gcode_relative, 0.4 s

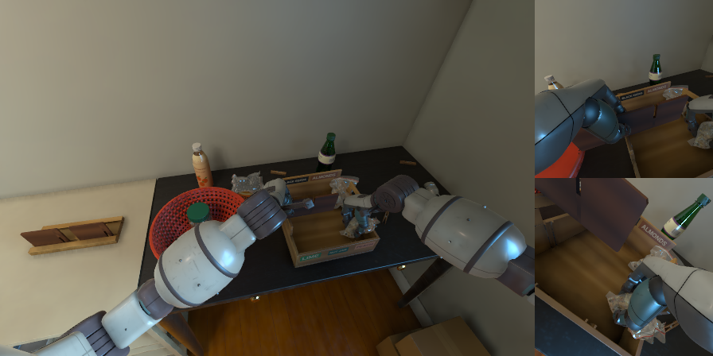R 695 -174 800, -17 -8 -98, 83 52 -19, 28, tips 24 28 153, 30 74 154, 6 79 155. L 626 53 934, 28 -33 -90, -90 -41 -13, 0, tips 21 -46 153, 29 -67 154, 5 -67 154. Base. Head 12 44. Camera 139 18 1528, 70 15 -69, 21 -98 0

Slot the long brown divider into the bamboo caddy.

T1 G91 G1 X-2.1 Y6.1 Z17.8 A1.3 B-1.0 C-1.4 S7.3
T1 M100 (thumb) 0.6 2.2 -0.2
T1 M100 (index) 0.1 -3.0 -0.6
T1 M100 (middle) 0.0 -1.2 0.4
